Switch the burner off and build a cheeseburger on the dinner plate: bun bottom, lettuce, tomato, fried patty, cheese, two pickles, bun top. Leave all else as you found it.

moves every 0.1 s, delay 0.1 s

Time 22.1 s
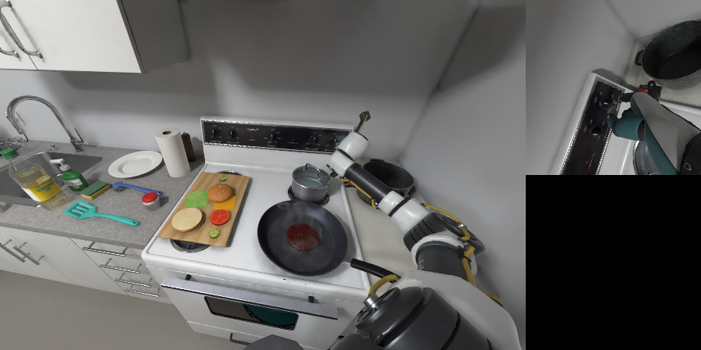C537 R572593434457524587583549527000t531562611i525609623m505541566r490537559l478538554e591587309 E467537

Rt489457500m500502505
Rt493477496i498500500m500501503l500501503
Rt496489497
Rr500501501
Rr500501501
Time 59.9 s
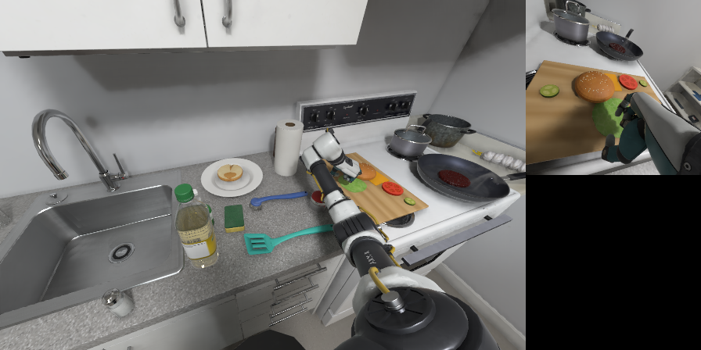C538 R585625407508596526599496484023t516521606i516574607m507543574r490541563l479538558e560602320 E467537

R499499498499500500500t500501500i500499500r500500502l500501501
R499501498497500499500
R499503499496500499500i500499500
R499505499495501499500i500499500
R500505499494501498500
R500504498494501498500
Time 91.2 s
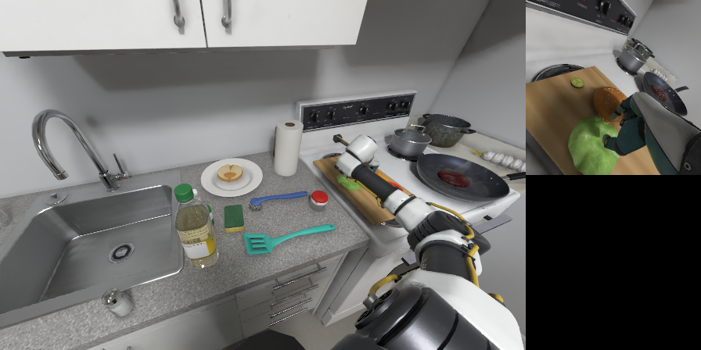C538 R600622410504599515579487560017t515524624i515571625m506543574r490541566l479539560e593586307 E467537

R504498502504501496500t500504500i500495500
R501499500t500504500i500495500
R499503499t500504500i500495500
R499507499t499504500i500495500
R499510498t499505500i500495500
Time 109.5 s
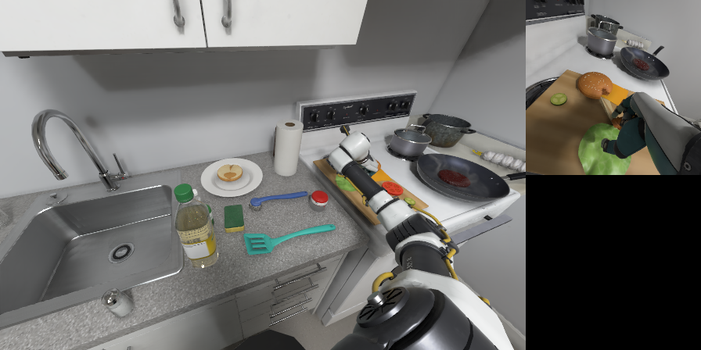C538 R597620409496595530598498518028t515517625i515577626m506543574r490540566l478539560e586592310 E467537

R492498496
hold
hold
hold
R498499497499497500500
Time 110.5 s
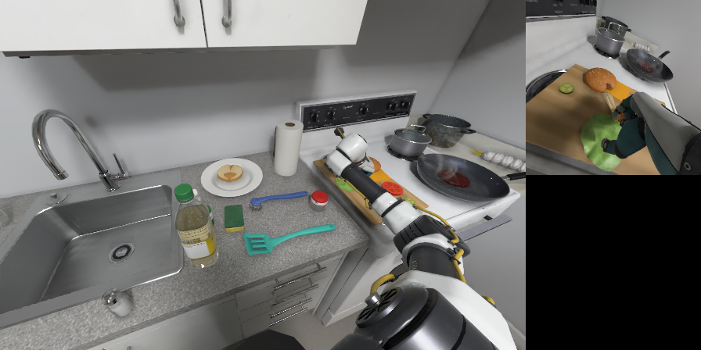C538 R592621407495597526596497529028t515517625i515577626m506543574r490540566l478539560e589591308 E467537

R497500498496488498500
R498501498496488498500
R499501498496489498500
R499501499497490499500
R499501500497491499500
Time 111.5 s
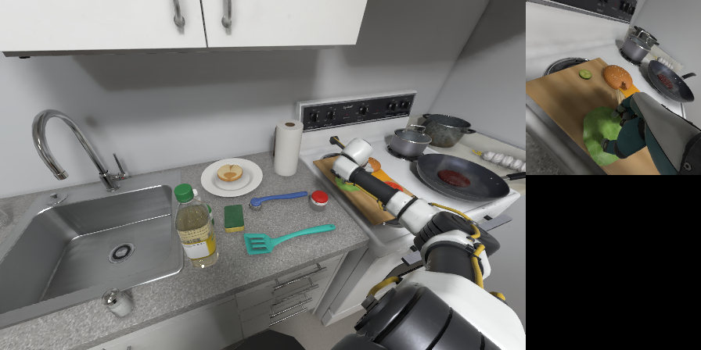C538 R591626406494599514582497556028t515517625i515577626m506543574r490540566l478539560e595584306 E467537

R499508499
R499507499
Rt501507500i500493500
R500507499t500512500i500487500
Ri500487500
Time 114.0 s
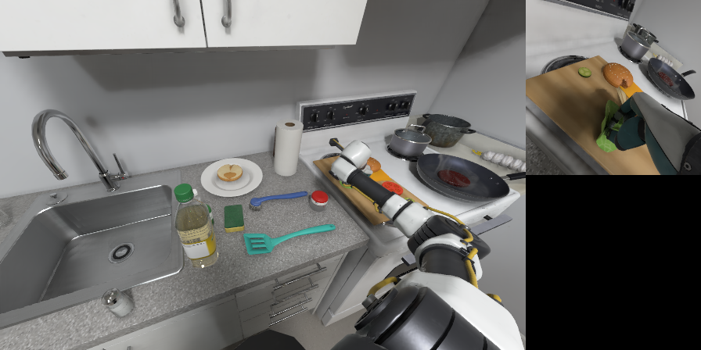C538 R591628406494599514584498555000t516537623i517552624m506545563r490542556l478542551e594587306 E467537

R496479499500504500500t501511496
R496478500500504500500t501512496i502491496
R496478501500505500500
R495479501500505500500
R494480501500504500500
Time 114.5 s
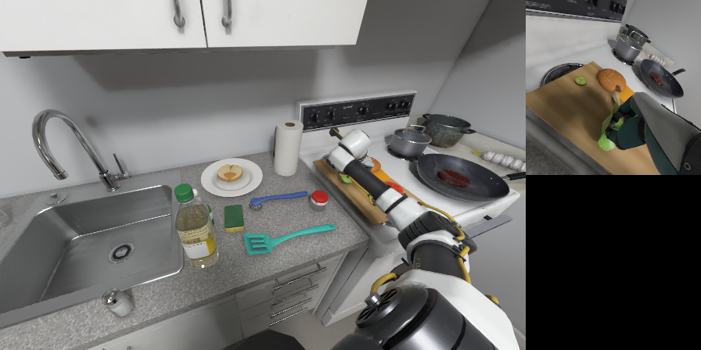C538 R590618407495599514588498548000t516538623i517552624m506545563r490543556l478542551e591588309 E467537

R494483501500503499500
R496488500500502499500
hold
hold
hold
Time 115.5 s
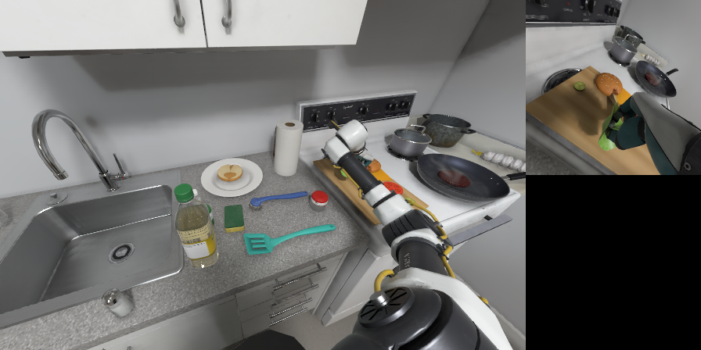C538 R588613407496599514589497545000t516538623i517552624m506545563r490543556l478542551e584591313 E467537

hold
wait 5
R496489500500498499500
R491481502500495498500
R483478504499491496500
R475480506498487495500
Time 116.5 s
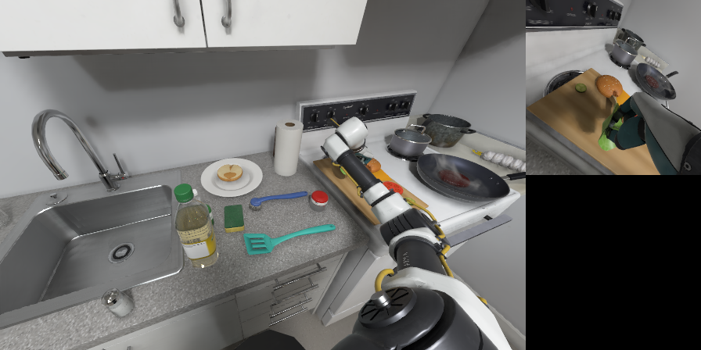C538 R587610408496599514589496546000t516538623i517552624m506545563r490543556l478542551e583591314 E467537

R463483506498483495500
R454485504499481495500
R447488499499481497500
R444491495500482500500
R443495490500483503500
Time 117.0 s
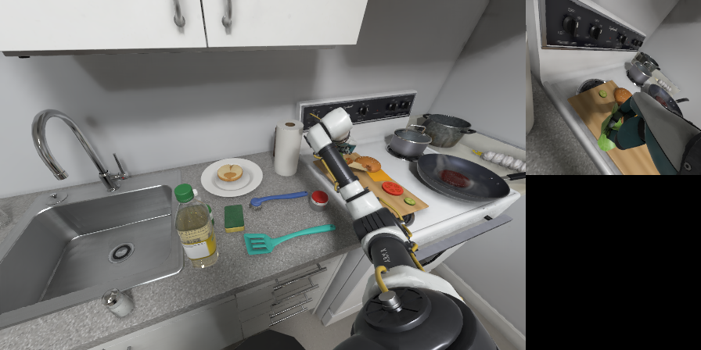C538 R568602410501599511570491570000t516538623i517552624m506545563r490543556l478542551e569597320 E467537

R444498487500483504500
R444500483500484506500
R445501480500485507500
R446502478499485509500
R447503479499484509500
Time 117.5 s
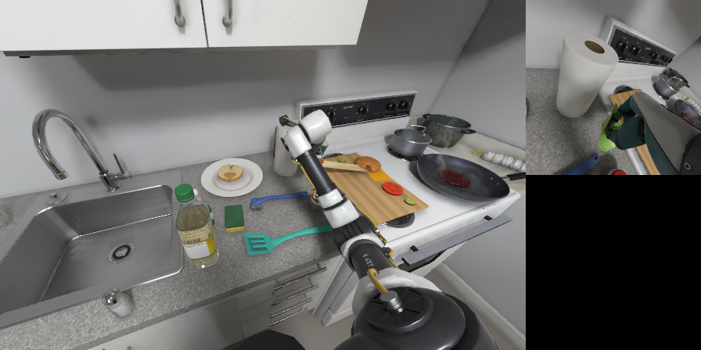C538 R539601403490599510548495588000t516538623i517552624m506545563r490543556l478542551e558605319 E467537

R447504481499485510500
R445504486499485511500
R446504500499486511500
R449503515500487510500
R455504530501490507500
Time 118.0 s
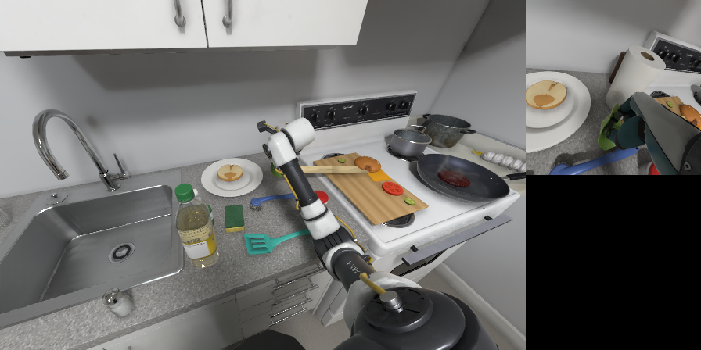C538 R511604397472596504523503597000t516538623i517552624m506545563r490543556l478542551e545611317 E467537

R460504540502492504500
R464505544503493500500
R465506544504493498500
R466508538504493496500
R467508531504493494500
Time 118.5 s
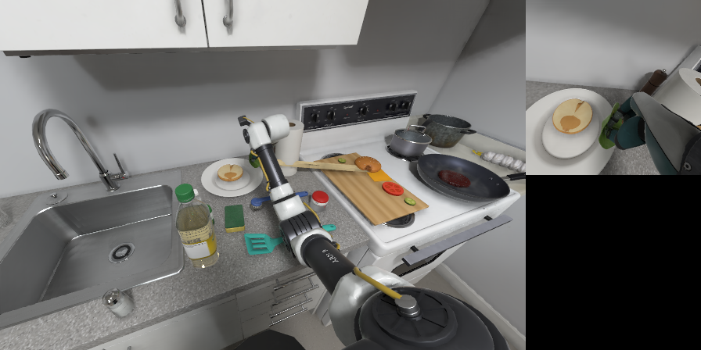C538 R490607416466594500507502600000t516538623i517552624m506545563r490543556l478542551e523602323 E467537

R468508523503494494500
R471508516503495495500
R476509509502497496500
R482508505502499498500
R490505502
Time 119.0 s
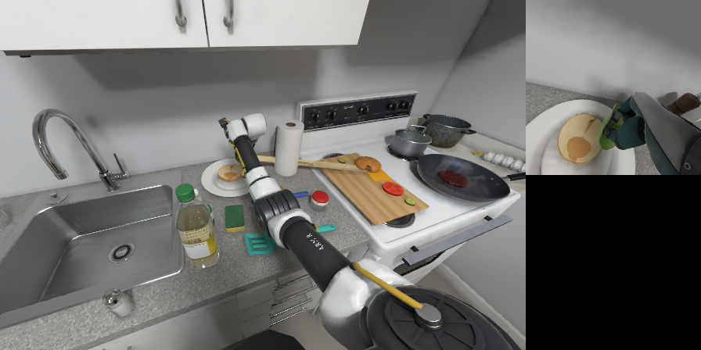C538 R474613427474597500496498600000t516538623i517552624m506545563r490543556l478542551e509588327 E467537

R496501499501500500500
hold
hold
hold
hold
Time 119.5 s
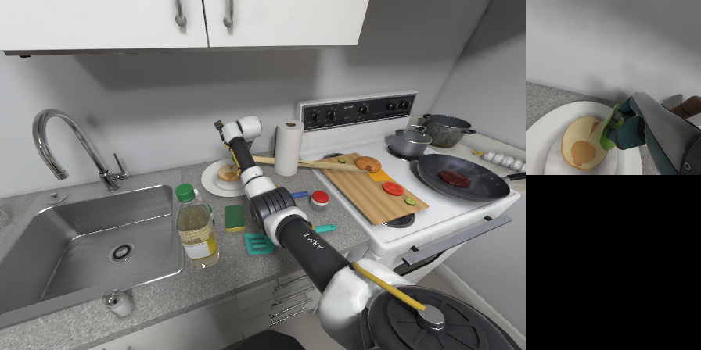C538 R472614428475597501496497600000t516538623i517552624m506545563r490543556l478542551e507587327 E467537

hold
R501498499
hold
hold
R500498498
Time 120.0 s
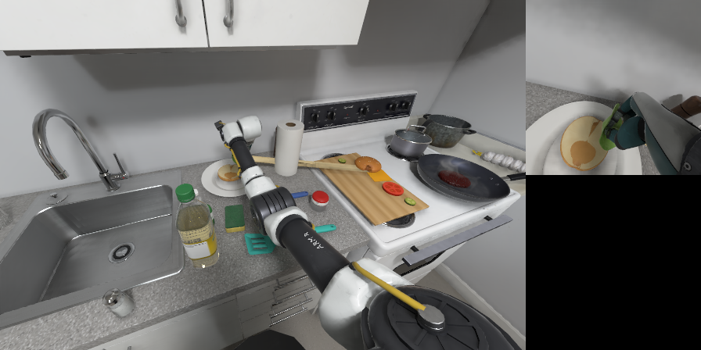C538 R472615428475597501496497600000t516538623i517552624m506545563r490543556l478542551e507587327 E467537

hold
hold
hold
hold
hold
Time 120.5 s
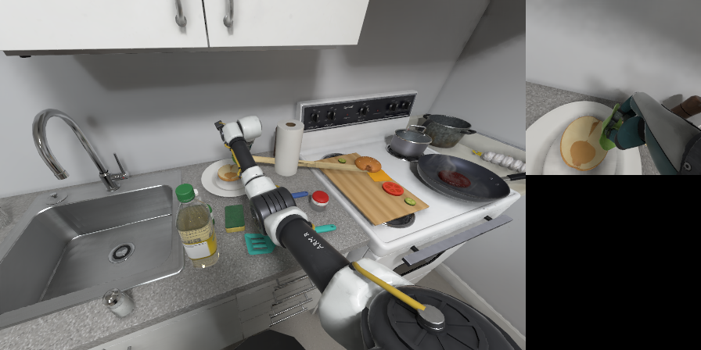C538 R472615428475597501496497600000t516538623i517552624m506545563r490543556l478542551e507587327 E467537

hold
hold
hold
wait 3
R499503497
R497510496
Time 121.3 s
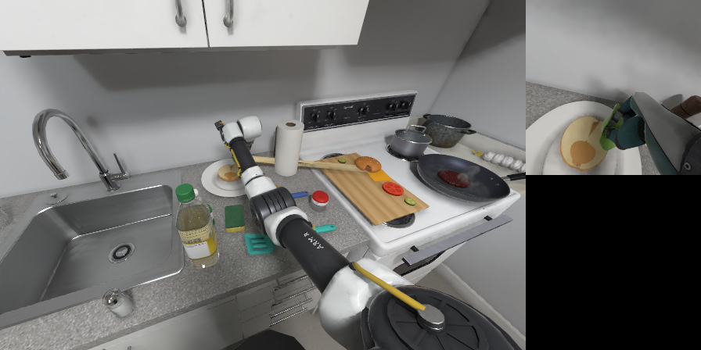C538 R472615428475597502496497600000t516538623i517552624m506545563r490543556l478542551e507587327 E467537

R493515493
R490516491
R489515491
R489515490
R491512491
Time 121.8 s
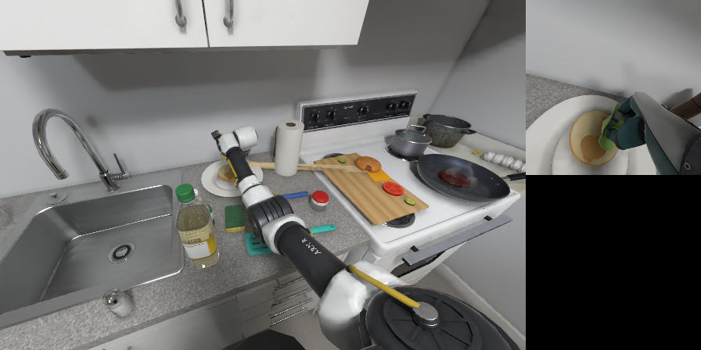C538 R468623425475597501496497600000t516538623i517552624m506545563r490543556l478542551e506592324 E467537

R493510493
R494507495
R496505496t500511496
R498502497t500504498i500498499m500500502r500499502l500500501
Rt499490500i498513501m500499507r500498506l501498505
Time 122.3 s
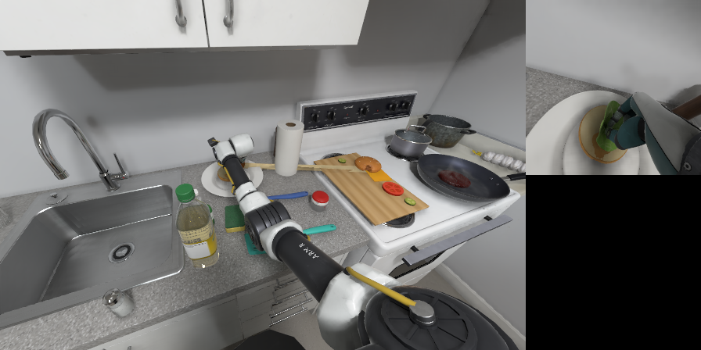C538 R465628423475597501496497600000t516538623i517552624m506545563r490543556l478542551e504594322 E467537

Rt499481501i498523502m500500507r500499506
R500498498t499480502i498523502m500499508r500499504l501498506
Ri499513501r500500502
Rt500495500m500499504r500500502
Rm500500502r500500502l500500502
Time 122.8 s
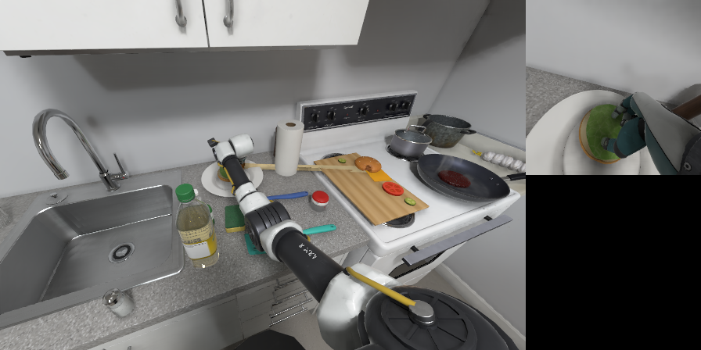C538 R465628423475597501496497600026t515518625i515576626m506543573r490541562l479539558e504595322 E467537

Rr500500502
hold
Rr500499501
Rr500499501
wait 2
R500492498r500500501
R501485498
R504476498
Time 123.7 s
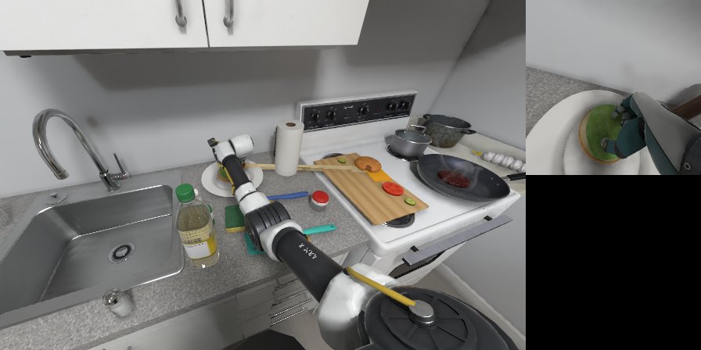C538 R465628423475597501496497600027t515518624i515576626m506543574r490540566l479539560e504595322 E467537

R508472498
R511474498
R512480497
R508488498
hold
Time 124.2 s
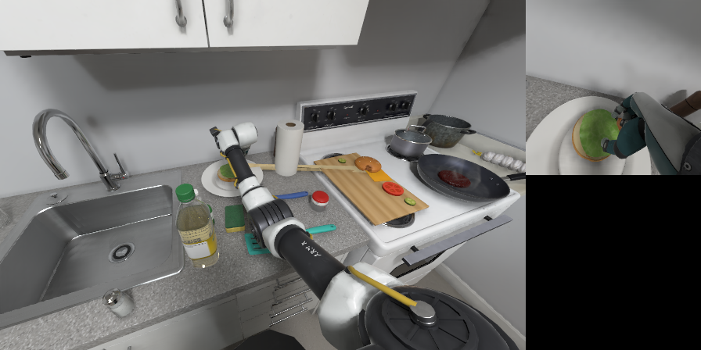C538 R469617422474597502496497600027t515518624i515576626m506543574r490540566l479539560e506594323 E467537

hold
hold
hold
R500497498
R499497498
hold
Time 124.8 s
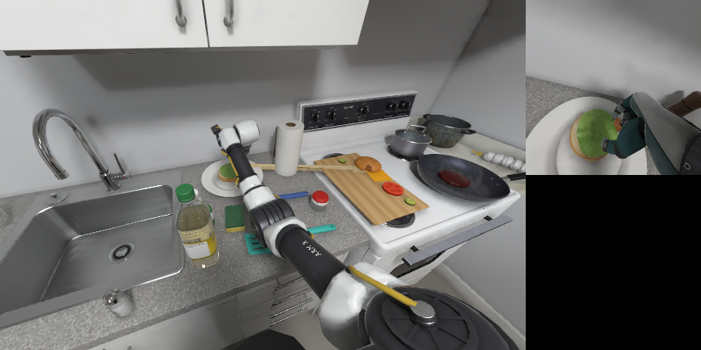C538 R470616422475597501496497600027t515518624i515576626m506543574r490540566l479539560e507594324 E467537

hold
R503488496500499500500t500494500i500505499
R508479493500497500500
R520481484500493499500
R530491473500488498500i500502500
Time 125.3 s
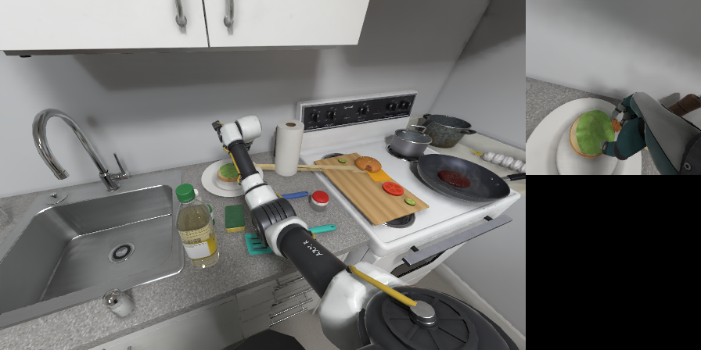C538 R472611421475597501493497600034t515513624i515581625m506543574r490540566l479539560e508594324 E467537

R537497464501483497500
R539497459501480497500
R540496456502479496500
R539494456503479496500
R536491458503480496500
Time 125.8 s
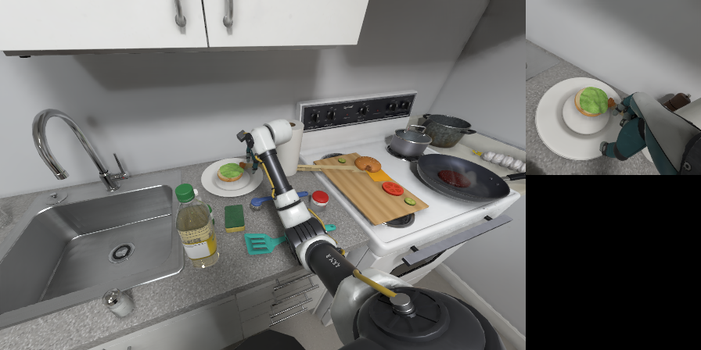C538 R491609402480598498464495593036t515512624i515582625m506544574r490540566l479539560e529608320 E467537

R532488460503482496500
R522489465501485495500
R512493469500487495500
R505496475500489496500
R502498481500492496500
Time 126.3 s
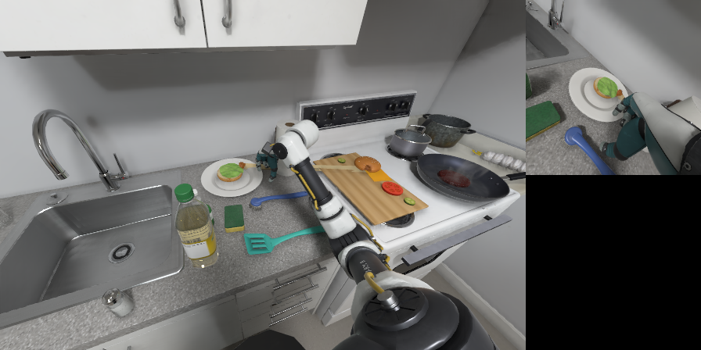C538 R503606385489599498439495579036t515512624i515582625m506544574r490540566l479539560e557608316 E467537

R501498489
R500498495499498499500
hold
hold
hold
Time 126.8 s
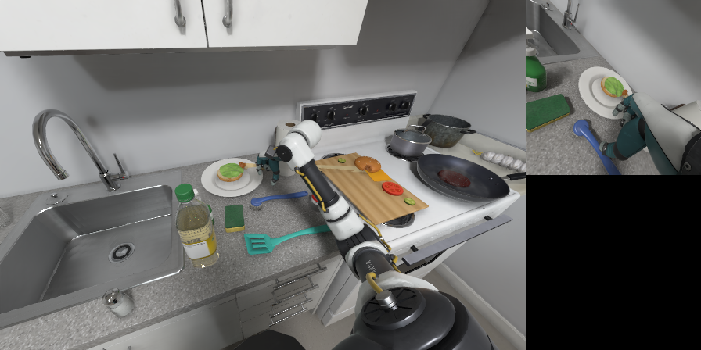C538 R504605382492600497435497576036t515512624i515582625m506544574r490540566l479539560e562607315 E467537

Ri500501500
Rt500494501i502507502m499501512
Rt500486501i505516501m498510532
Rt500481499i506517499m499538546
Rt500483498i506515498m501559537
Rt500489498i504509498m502544518
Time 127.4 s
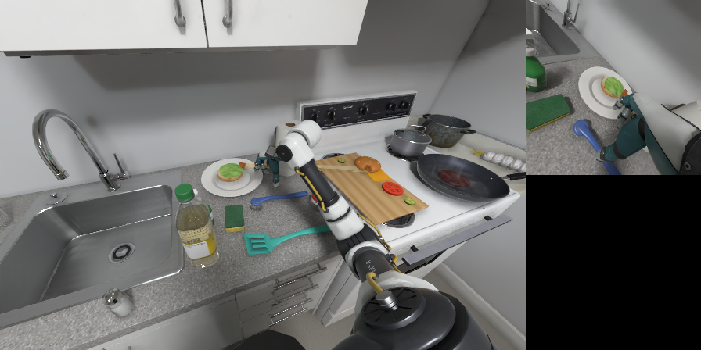C538 R504605382492600496435498576071t515496625i520599626m504565617r490540566l479539560e562607315 E467537

Rm502525502
Rm500511500
Rm500508500
Rm500504500 B500499499
B498495497
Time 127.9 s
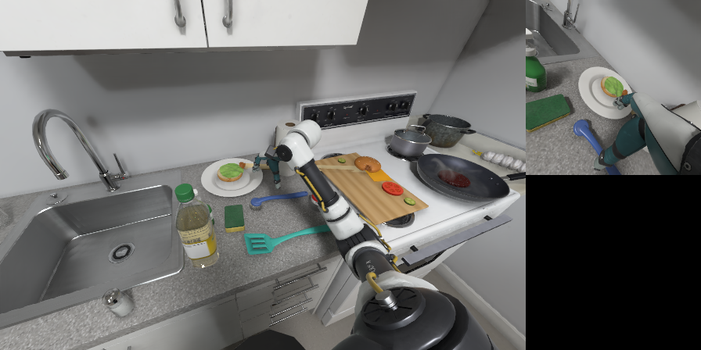C538 R504605382492600496435498576096t515488623i523605624m506606626r490540566l479539560e562607315 E467537

B496489494
B495483491
B493477487
B491473484
B490468482
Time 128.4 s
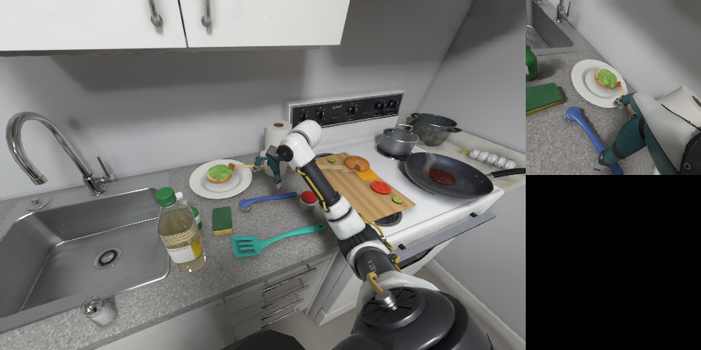C538 R505606382492600496435498576096t515488623i523605624m506606626r490540566l479539560e561607315 E467537

B489465480
B488462478
B487459476
B486457475
B485457475
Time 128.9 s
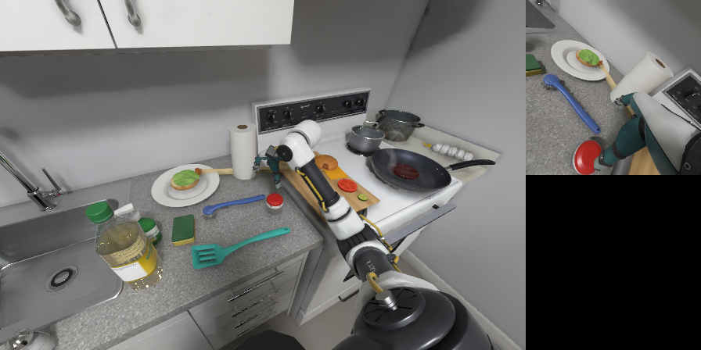C538 R504605382492600496435498576096t515488623i523605624m506606626r490540566l479539560e560607315 E467537

B485456474
B486457475
B487459476
B487461477
B488464479
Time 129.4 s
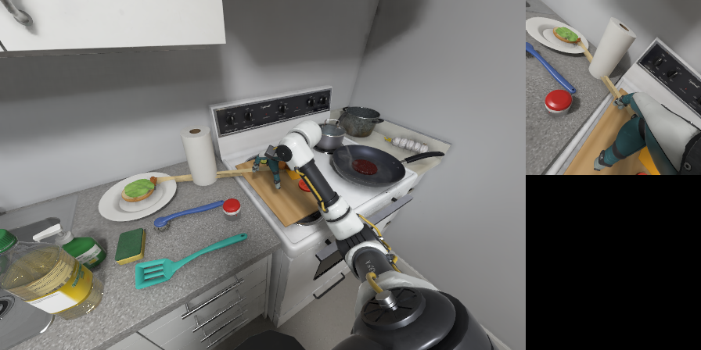C538 R504605381492600496435497576096t515488623i523605624m506606626r490540566l479539560e558607315 E467537

B489467481
B491471483
B492476486
B494481489
B496486492
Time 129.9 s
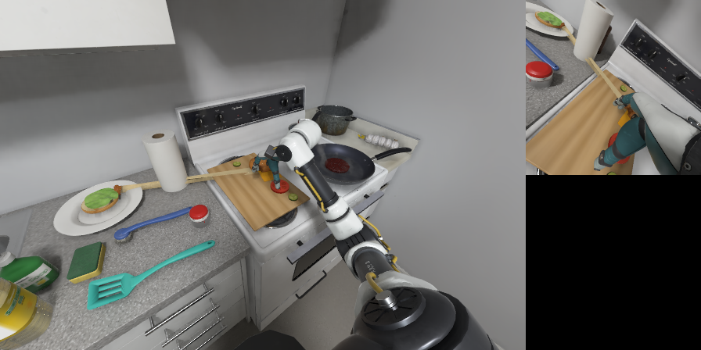C538 R503605381492600496435497576096t515488623i523605624m506606626r490540566l479539560e560607315 E467537

B498492496
hold
hold
hold
hold
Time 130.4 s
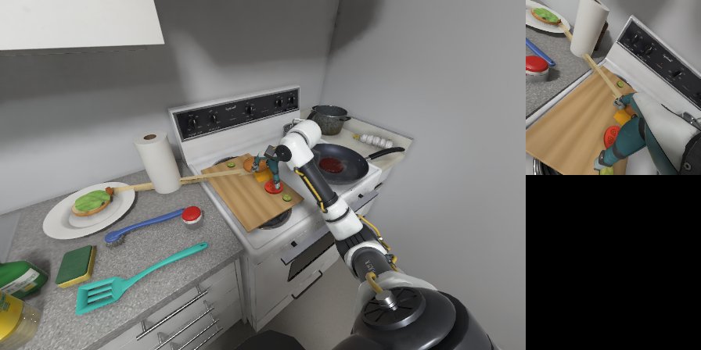C538 R504605381492600497435497576096t515488623i523605624m506606626r490540566l479539560e561608315 E467537

hold
hold
hold
hold
hold
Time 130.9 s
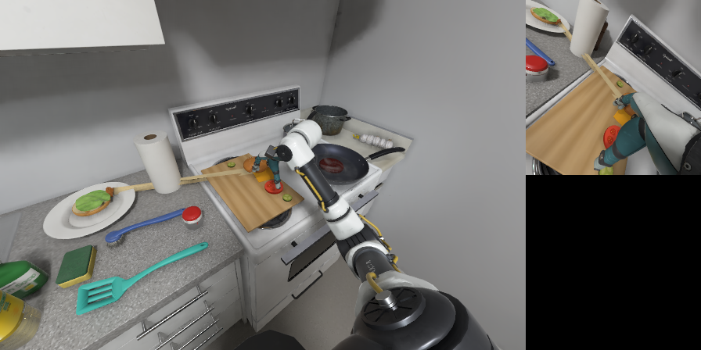C538 R504606382492600496435498576096t515488623i523605624m506606626r490540566l479539560e562607315 E467537

hold
hold
R504501509500497499500t500505501i500497501m500498500
R509505520499493499500t500516501i500484501m500488500
R514509531499489499500
R516510537500486500500t500512500i500489500m500489500
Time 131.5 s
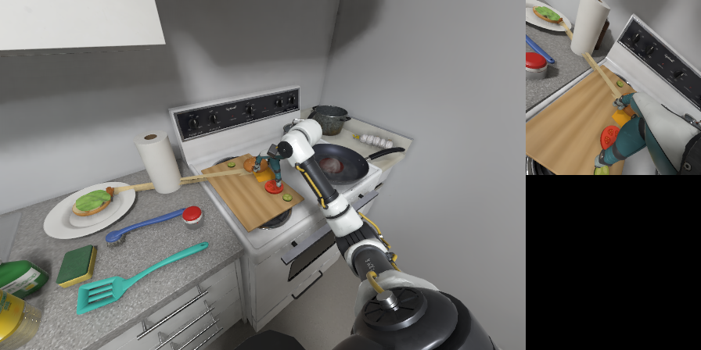C538 R506607386493600495431499573092t515494624i523600626m506602626r490540566l479539560e561606317 E467537

R519508539500485501500t500511500i500490500m500488500
R520506536500485500500t500508500i500495500m500488500
R518507527501488500500i500496500m500495500
R514510517501490500500t500501500i500501500
R509515508t500506500i500497500m500498499r500500499l500500499
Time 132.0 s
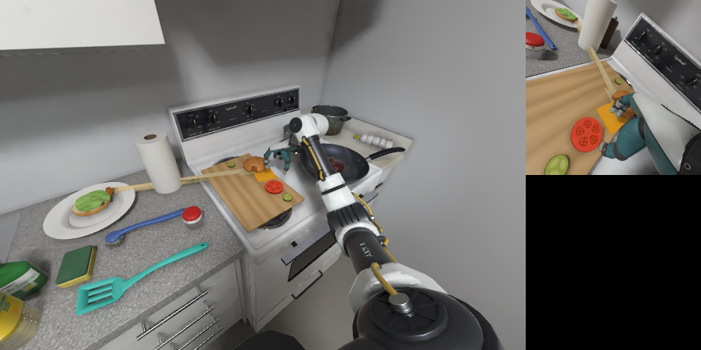C538 R515612404494600492416499554058t515511624i523584626m506584626r490540566l479539560e555597325 E467537

R504516502t500501500i500498500m500497500r500499500
R501512499t500507500i500496500m500496500r500500499
Rt500498500i500499500m500499500r500500501
Rl500500501
Rt500496500
